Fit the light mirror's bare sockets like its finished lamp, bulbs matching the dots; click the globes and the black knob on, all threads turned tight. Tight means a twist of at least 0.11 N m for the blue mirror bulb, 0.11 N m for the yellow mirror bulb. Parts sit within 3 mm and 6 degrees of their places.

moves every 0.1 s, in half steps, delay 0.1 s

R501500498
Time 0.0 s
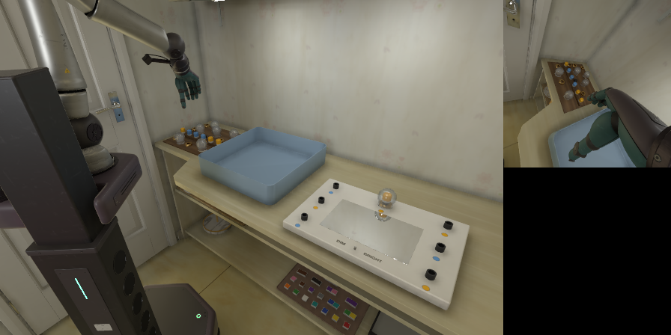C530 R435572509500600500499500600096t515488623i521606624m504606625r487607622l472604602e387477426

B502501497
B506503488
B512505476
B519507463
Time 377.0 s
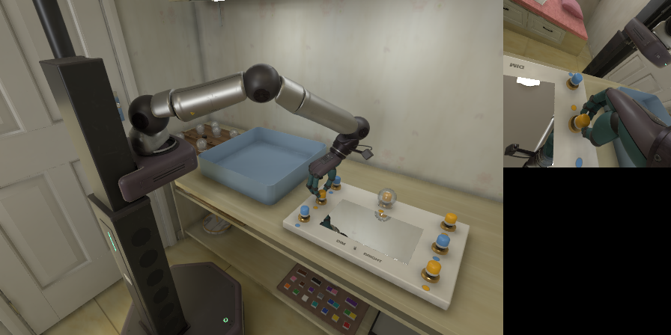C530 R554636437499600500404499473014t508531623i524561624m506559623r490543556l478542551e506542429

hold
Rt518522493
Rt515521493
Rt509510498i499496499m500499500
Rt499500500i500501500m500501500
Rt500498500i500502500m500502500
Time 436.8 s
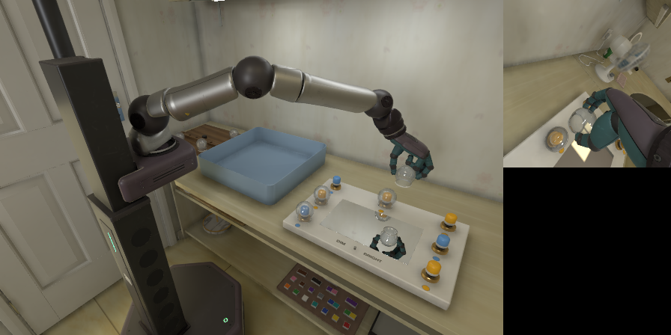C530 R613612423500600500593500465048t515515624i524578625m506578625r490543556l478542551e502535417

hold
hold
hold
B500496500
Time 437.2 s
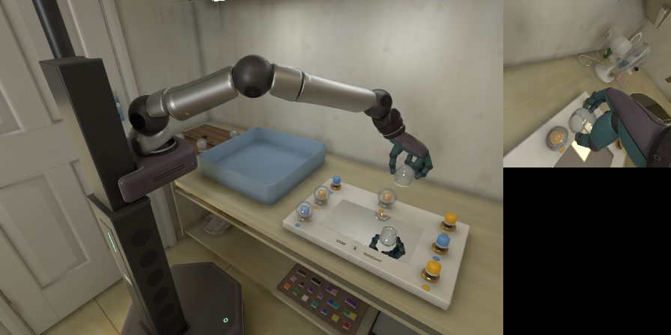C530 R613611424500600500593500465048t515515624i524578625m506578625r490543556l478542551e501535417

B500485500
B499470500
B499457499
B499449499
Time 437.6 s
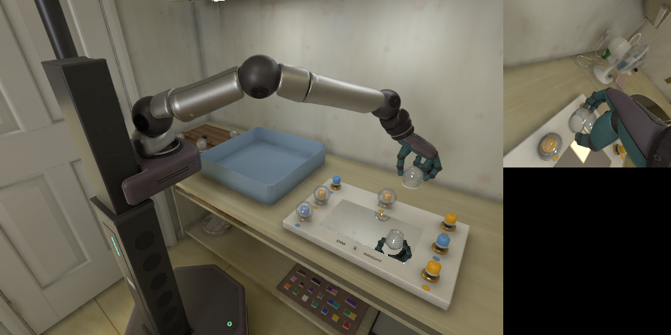C530 R619611418500600499593500465048t515515624i524578625m506578625r490543556l478542551e506535413

B499447499
B499451500
B499460500
B499473500
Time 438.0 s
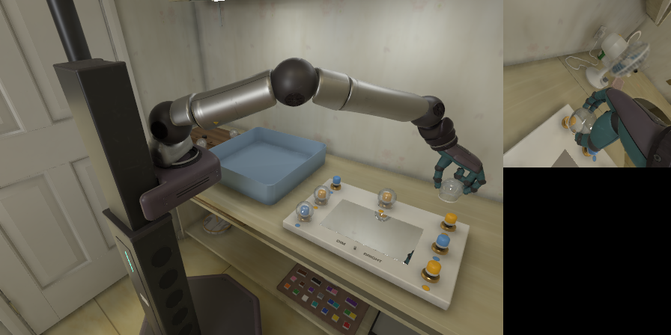C530 R637612400500600500593500464048t515515624i524578625m506578625r490543556l478542551e526535394

B500488500
hold
Rt504532491i497483497
hold
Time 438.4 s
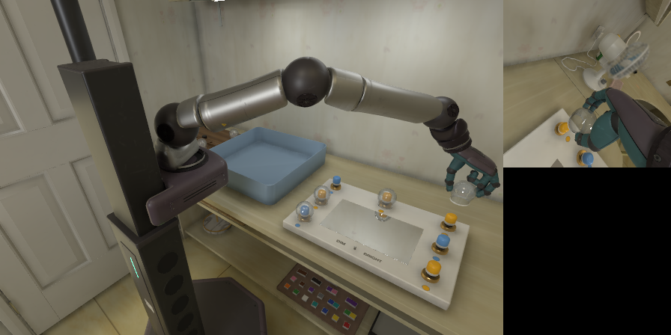C530 R639611399500600499593500464048t515515624i524578625m506578625r490543556l478542551e528534392

R500502496
hold
hold
hold
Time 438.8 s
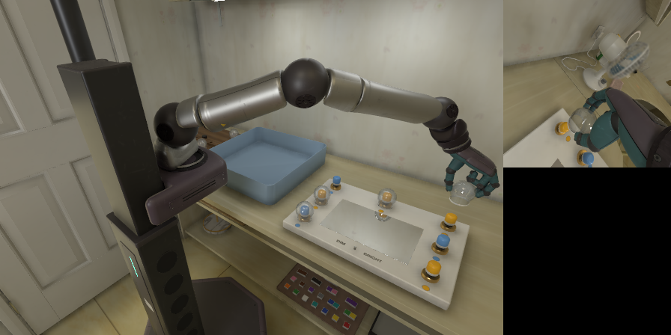C530 R639612399500600500593500464048t517515624i523578625m506578625r490543556l478542551e528535393

R496518503t501532492m500483495
R498538504
R497554505
R498554504
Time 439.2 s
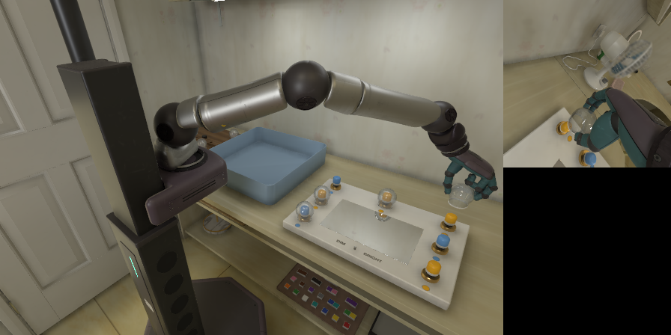C530 R639616399500600500593500464048t516515624i523578625m506578625r490543556l478542551e529537393

R497540501
hold
hold
hold
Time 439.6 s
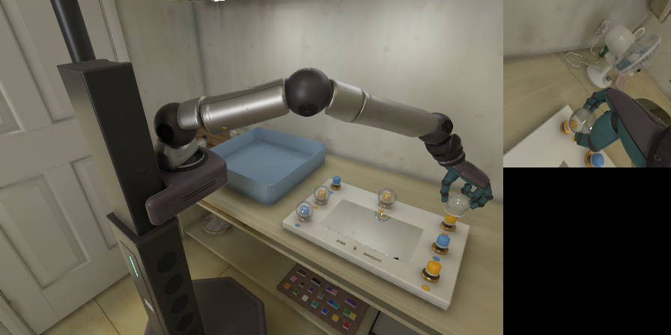C530 R640621399500600500593500464048t516515624i523578625m506578625r490543556l478542551e530540393

hold
hold
Rt500532492
hold
R495498502
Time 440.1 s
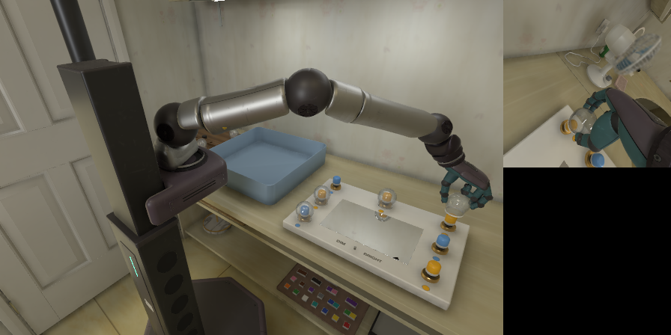C530 R639622399500600500593500464048t514515624i523578625m506578625r490543556l478542551e530540393

hold
hold
hold
hold
R499510502
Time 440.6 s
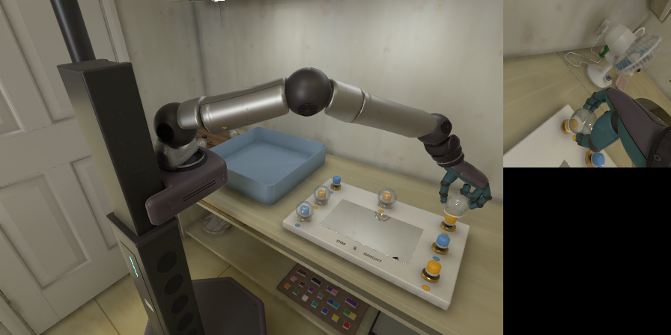C530 R639622399500600500593500464048t514515624i523578625m506578625r490543556l478542551e530540393

R501526503
R501548503
R499560502
R497548501501500498500t503532492i499484498
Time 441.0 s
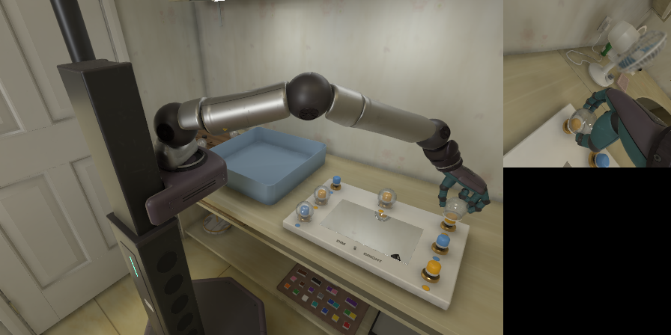C530 R640627400500600500593500464048t514515624i523578625m506578625r490543556l478542551e531542393

hold
hold
hold
hold
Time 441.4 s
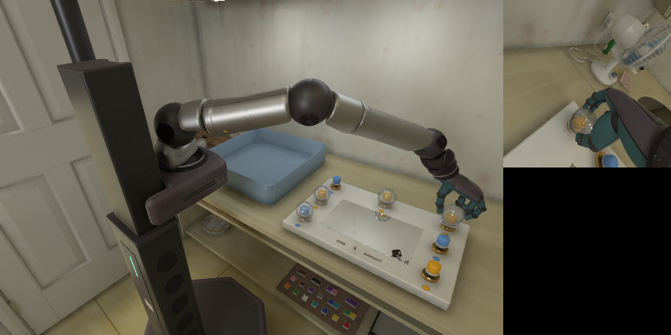C530 R640632400500600500593500464048t514515624i524578626m506578625r490543556l478542551e531545394

hold
R498504499
R498508499
R498512499t504532492i498484497
R497512501
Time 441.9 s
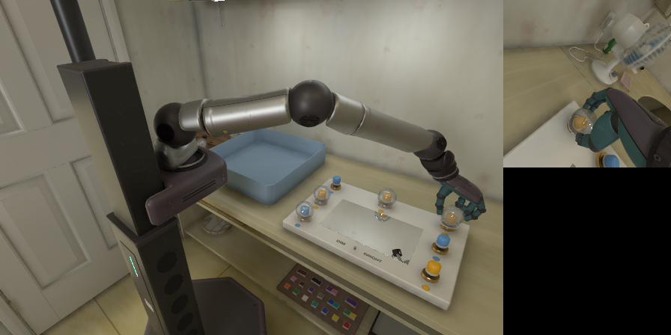C530 R640633400500600500593500464048t514515624i523578626m506578625r490543556l478542551e532547394

R497508501
hold
hold
hold
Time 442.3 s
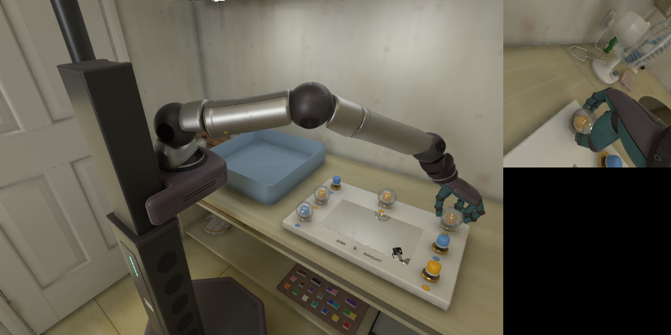C530 R640634400500600500593500464048t515515624i523578626m506578625r490543556l478542551e532547394

R497504501t504538489i498481496m500481493
R497508501t504542486i498479495m500479492
R497516501i498478495m500478492
R496520500t505543486
R497524501i498479495
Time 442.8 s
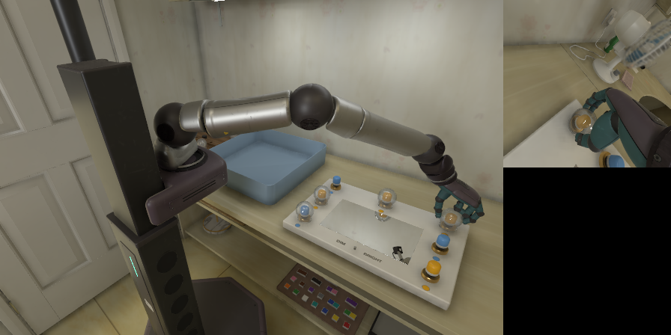C530 R640636400501600500593499464047t514515624i523577626m507577625r490543556l478542551e532548394

R497530501
hold
Rt505544486m499480494
hold
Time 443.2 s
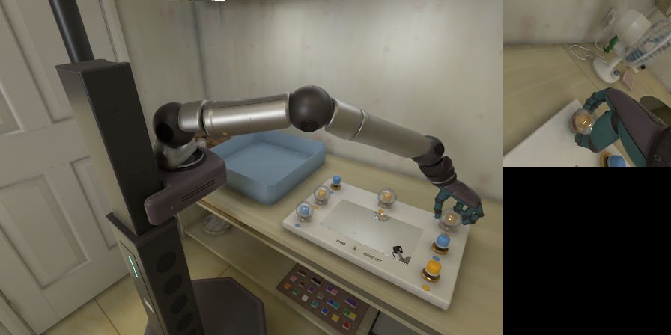C530 R640636400501600500593499464048t514514624i523576625m507576624r490543556l478542551e532549394

hold
R497516501
R497508501
R497502501
R497496501
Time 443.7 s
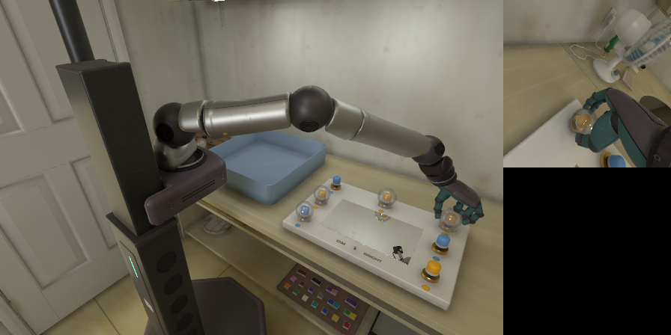C530 R640636400500600500593500464048t514514624i523577625m506576625r490543556l478542551e532549394

R497494501500500500500
R497492501
hold
hold
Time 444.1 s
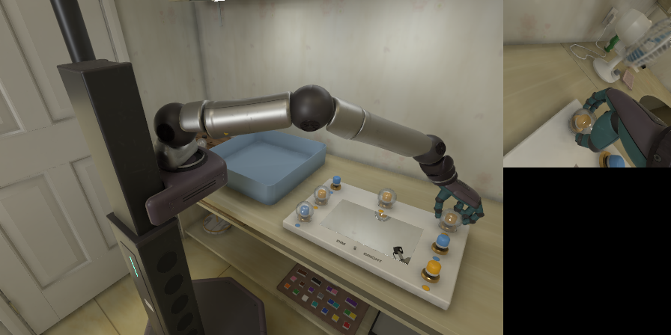C530 R640636400500600500593501464047t514514624i523577625m506577625r490543556l478542551e532549394

hold
Rt502523496i499489498m500489497
Rt500499500i500499500m500499500
R497492501t500498500i500502500m500502500
R497488501t500496500i500504500m500504500
R497470501t501490500i500510500m500510500r500499502l500499502
